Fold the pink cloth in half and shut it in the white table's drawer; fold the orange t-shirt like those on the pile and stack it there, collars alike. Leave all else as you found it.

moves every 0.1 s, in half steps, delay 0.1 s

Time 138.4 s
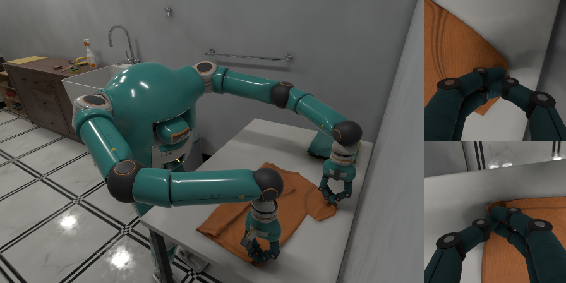C530 R525645357499600500422499562000t500496646i512503647m488504647e451585362 L589645406500600500583500445000t500498636i512503640m488503640e562583476

Li500472508m500473507
Lt500509502i500487502m500490502
Lm500496500
Lt500501501i500498500m500499500
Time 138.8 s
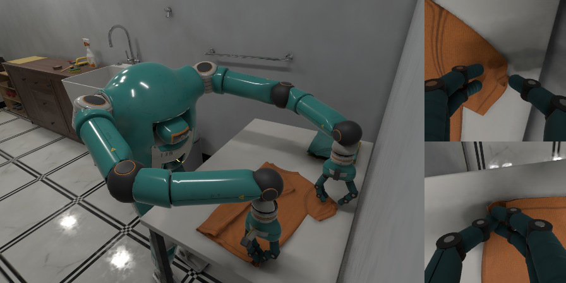C530 R525645357499600500422499562000t500496646i512503647m488504647e451585362 L589645406500600500583500445033t500526643i512477647m488475648e562583476

Lt500500501m500501499
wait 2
Lt500498501i500504500m500504500
L500500494t500497500i500504499
L500500492t500497500
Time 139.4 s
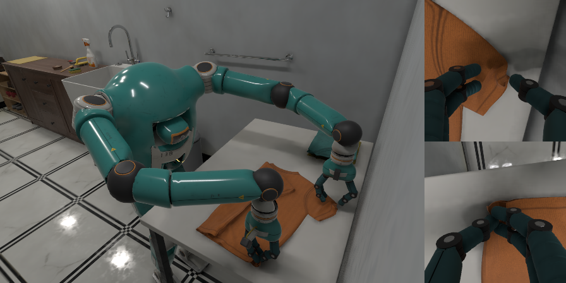C530 R525645357499600500422499562000t500496646i512503647m488504647e451585362 L589645406500600500583500445033t500526645i512475648m488475647e562583476

L500502492t500497499i500505498m500503499
L500504494t500492498i500508498m500507498
L500508497t500499500i500502500m500502499
L500510500t500495499i500504499m500504499
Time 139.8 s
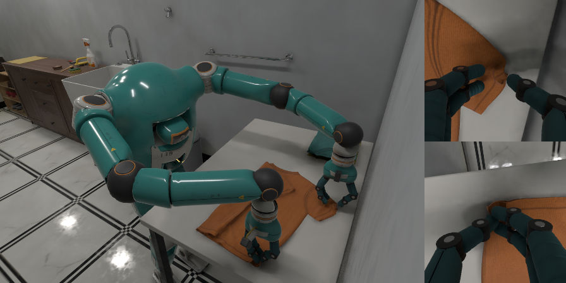C530 R525645357499600500422499562000t500496646i512503647m488504647e451585362 L589645405499600500583501445024t500522644i512481646m488480646e561583474

L500514500t500503502i500496501m500497501
L500516500t500502501
L500520500501500501500
L500520500
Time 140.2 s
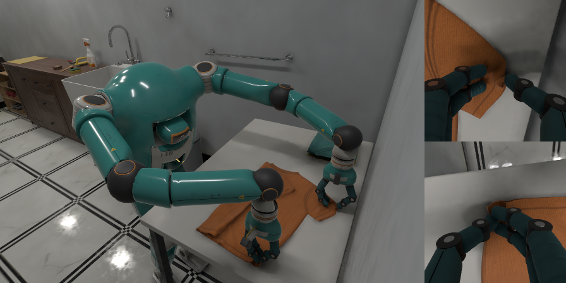C530 R525645357499600500422499562000t500496646i512503647m488504647e451585362 L590648405500600500583500445023t500521645i512480646m488480646e560585473

L499516499
hold
L500510500i500498501m500498501
L500508500
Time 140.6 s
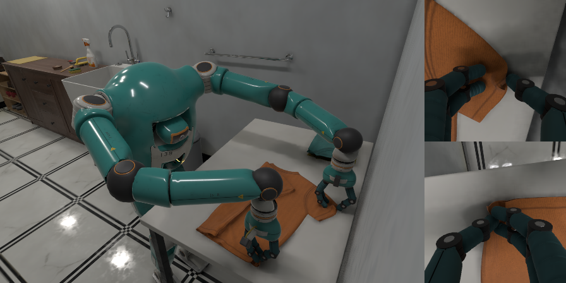C530 R525645357499600500422500562000t500496646i512503647m488504647e451585362 L589649405499600501583501445024t500522645i512481646m488481646e560585472

Lm500497501
L500506500i500497502
Lm500497502
Li500497502m500497502
L500506500i500496502m500497502
hold
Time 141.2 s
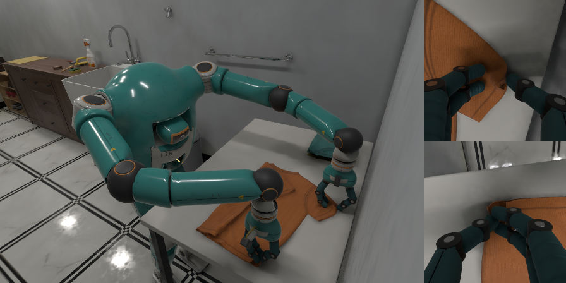C530 R525645357499600500422499562000t500496646i512503647m488504647e451585362 L590649405499600501583501445025t500522645i512480647m488480647e560585472

L497506500
Lm500497501
L499506501
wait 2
Lt500496500i500505500m500505500
L497506503i500506500m500506500
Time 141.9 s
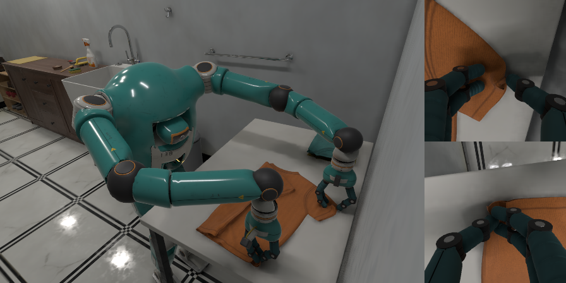C530 R525645357499600500422499562000t500496646i512503647m488504647e451585362 L589649405499600501583501445025t500522645i512479647m488479647e560585472

Lt500496501
L497506503t500496501i500506500m500506500
L497506503t500495500i500506500m500506500
L496506504t500494500
